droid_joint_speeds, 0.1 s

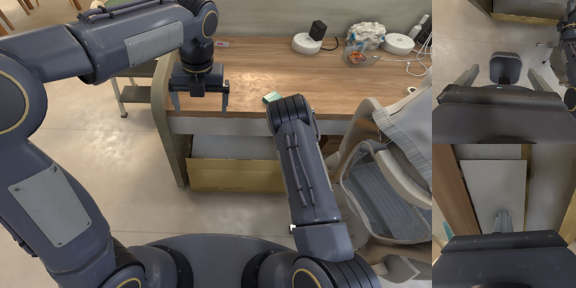R joints -11 82 -43 86 -14 -44 -59, 673 -269 49, 85 0 -53, -53 0 -85, 0. L joints -30 26 1 84 -18 81 36, 443 54 415, 0 0 -100, 0 -100 0, 110. Torso joints 442. Camera 45 2 829, 57 2 -82, 3 -100 0

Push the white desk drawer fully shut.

[0.09, 0.08, 0.02, -0.21, 0.02, -0.05, 0.00, 1.00, 0.00, 0.00, 0.00, 0.00, 0.00, 0.00, 0.00, 0.00, 0.000]
